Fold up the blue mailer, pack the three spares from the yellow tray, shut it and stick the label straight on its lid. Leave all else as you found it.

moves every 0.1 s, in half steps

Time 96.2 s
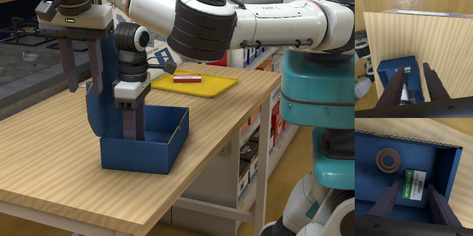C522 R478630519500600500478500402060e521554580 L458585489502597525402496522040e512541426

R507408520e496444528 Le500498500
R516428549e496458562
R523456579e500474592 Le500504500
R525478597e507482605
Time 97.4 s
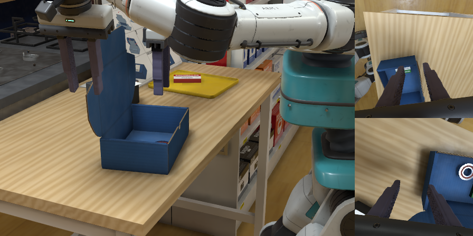C522 R493612574499600500478499402060e536543636 L458585489502597525402496522040e512541426

R528498602
R526498602501498498500
R523500603501494498500
R521500604501492498500
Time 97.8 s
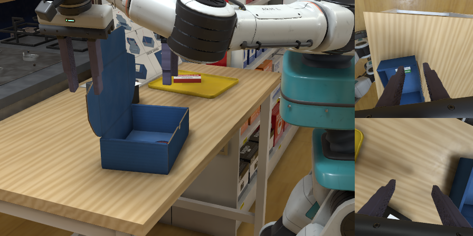C522 R498612594499600499480499402079e551544652 L458585489502597525402496522040e512541426

R519500603503494499500
R519500603503494499500e565498537
R519500603501492498500e566498534
R519500603500492500500e564504528
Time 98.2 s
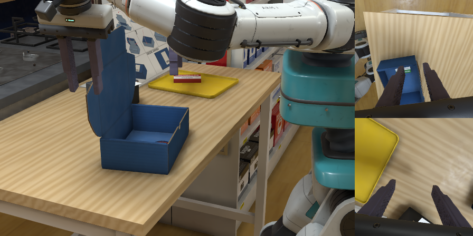C522 R502612620500600499486499401079e566545661 L458585489502597525402496522040e512541425

R519502603502494501500e558504522
R519500603503494499500e551504517
R518500605503492499500e548506514
R518504605502492501500e545500511
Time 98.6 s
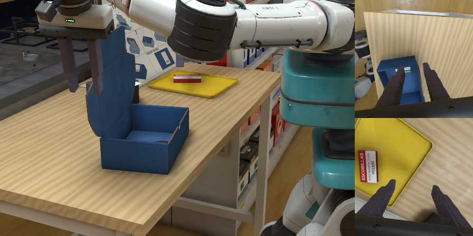C522 R507612643500600500492500400079e578546665 L458585489502597525402496522040e512541425

R519506603500494500500
R518512601500494500500
R516518598502492501500
R514518582
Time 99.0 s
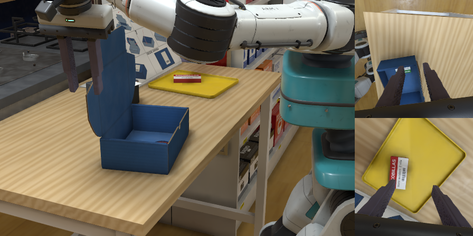C522 R510614663500600499497499400079e586547667 L458585489502597525402496522040e512541426

R512514560503496499500
R505508532
R501502509
hold
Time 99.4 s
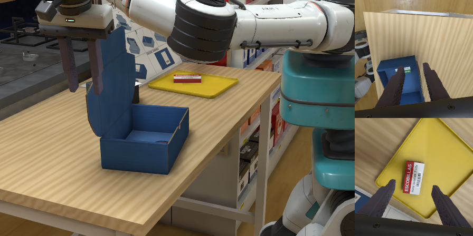C522 R512617674500600500499500400079e586548667 L458585489502597525402496522040e512541426

hold
R499524502500500500504
R499548502
R497558501500502500500
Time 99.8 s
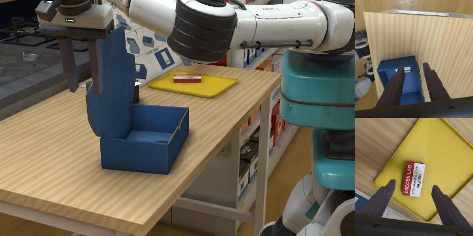C522 R512622674501600500499500400083e586549667 L458585489502597525402496522040e512541426

R497556503
R499550502
R500544500
R500534500
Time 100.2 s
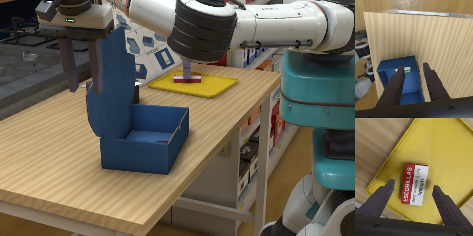C522 R511633675501600500498500400083e584552667 L458585489502597525402496522040e511541426

R500524500
R500514500
hold
hold
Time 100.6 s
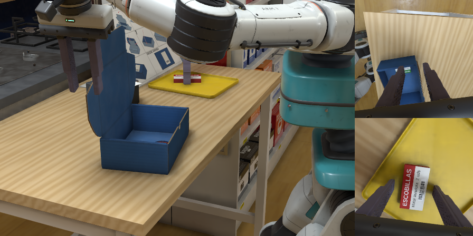C522 R511637675500600500498500400083e584553666 L458585489502597525402496522040e512541426

R500498500499500502460
R500498500500500500460
R500500500500500500460
R500500500e502490501
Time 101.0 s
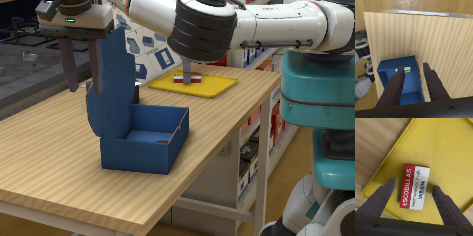C522 R511637675500600500498500400083e584553666 L458585489502597525402496522040e512541426

Re500492500
R500500500500500500471
hold
hold
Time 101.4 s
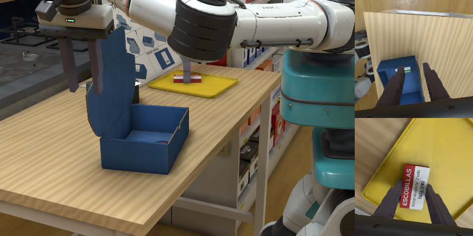C522 R511636675500600500498500400049e584552666 L458585489502597525402496522040e512541425

R500498500
R500476500
R500450500
R500438500
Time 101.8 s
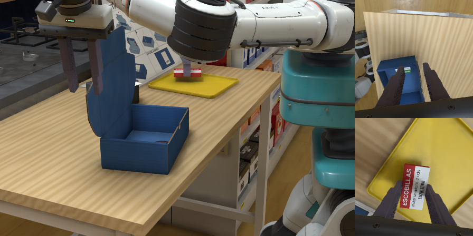C522 R511629675499600500498500400049e585550667 L458585489502597525402496522040e512541425

R500442500
R500466500
R500490500
hold
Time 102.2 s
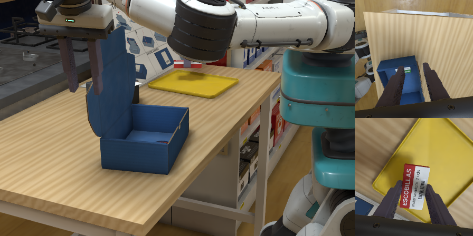C522 R511623675500600500498500400049e586549667 L458585489502597525402496522040e512541425

hold
R496476483500502500500
R493452461
R491448434500504500500
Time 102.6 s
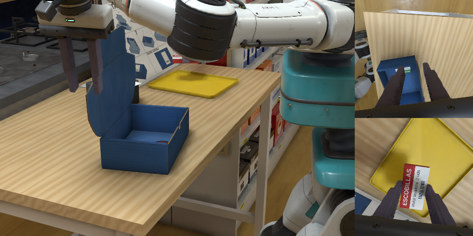C522 R510616669499600500497500400049e586548667 L458585489502597525402496522040e512541426

R486458413500506500500
R482476399501506498500e472488494
R480492394499506497500e462490492
R483500393498508499500e457496490
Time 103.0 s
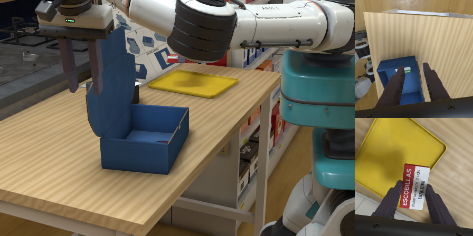C522 R507612647500600501492501400049e580546666 L458585489502597525402496522040e512541426

R483500393498508499500e456494488
R483500393497506501500
R480498394497506501500
R480500394498508499500
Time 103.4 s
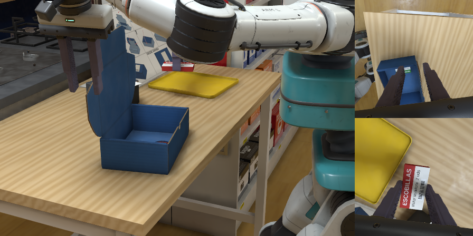C522 R503612626500600500487500401049e569545662 L458585489502597525402496522040e511542426

R481500392498508499500
R481500392500506500500
R483500393499506502500e434492460
R480500394497508501500e434488454
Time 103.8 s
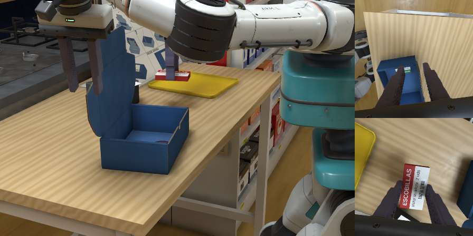C522 R499612599500600501481500402049e553544653 L458585489502597525402496522040e511541426

R477500395498506499500
R473500396
R471500395
R469500396499500502500
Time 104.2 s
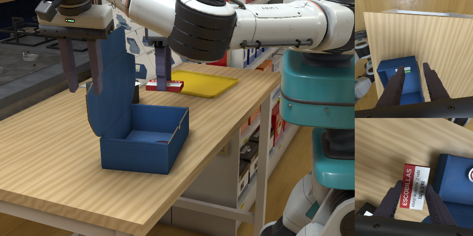C522 R493612576501600500479501402049e538543639 L458585489502597525402496522040e511541426

R468500398
R466502397e452496418
R467502400
R473500417
